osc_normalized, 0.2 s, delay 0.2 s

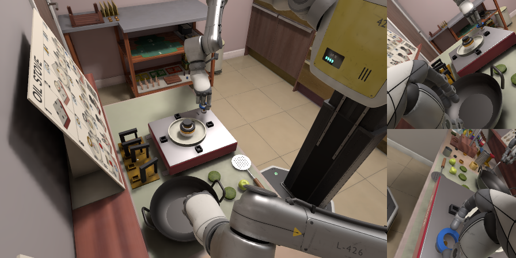R 414 -317 99, -4 -1 -100, 26 96 -2, 21, tips 15 24 122, 19 75 124, 7 48 67, -11 47 60. L 667 141 158, 0 -20 -98, 1 98 -20, 26, tips 15 -30 134, 25 -71 135, 7 -72 135, -11 -43 71. Base. Camera 799 351 699, -32 -64 -69, -90 44 1

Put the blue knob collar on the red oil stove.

[0.000, 0.000, 0.000, 0.000, 0.000, 0.000, 0.88, 0.000, 0.000, 0.000, 0.000, 0.000, 0.000, 0.000, 0.000, 0.000, 0.000, 0.000, 0.000, 0.000, 0.000, 0.000, 0.000, 0.000, 0.000, 0.50, 0.000, 0.000, 0.000, 0.000, 0.000, 0.000, 0.000, 0.000, 0.000, 0.000, 0.000, 0.000, 0.000, 0.000, 0.000]
